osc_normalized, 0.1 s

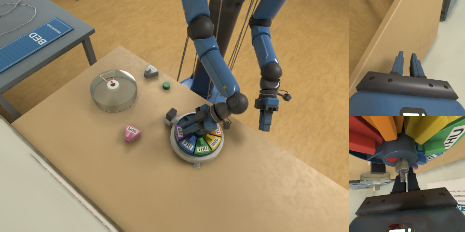R 583 28 898, 33 -64 -69, 89 46 0, 11. L 455 325 890, 77 22 -60, 57 19 80, 21. Base. Camera 1006 78 1677, -51 -12 -85, -34 94 7

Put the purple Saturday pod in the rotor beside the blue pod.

[0.000, 0.000, -0.013, 0.000, 0.000, 0.000, 1.00, 0.000, 0.000, 0.000, 0.000, 0.000, 0.000, 0.56, 0.000, 0.000, 0.000]
